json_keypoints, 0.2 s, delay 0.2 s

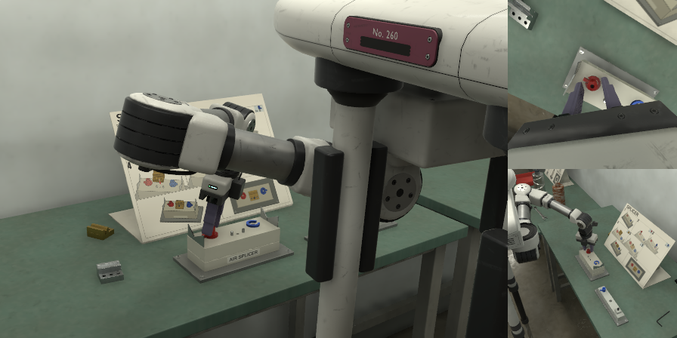R 576 139 85, 14 16 -98, 75 -66 0, 33. Base. Camera -458 577 595, 84 -43 -33, -45 -89 2
{"arm": {"points": [559.7, 119.6, 202.4, 555.9, 156.4, 85.2, 595.8, 121.0, 85.0]}, "base": [0.0, 0.0, 0.000]}

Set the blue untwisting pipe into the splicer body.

{"arm": {"points": [558.6, 103.6, 235.3, 561.1, 139.7, 117.9, 597.1, 100.4, 118.6]}, "base": [0.0, -0.1, 0.000]}
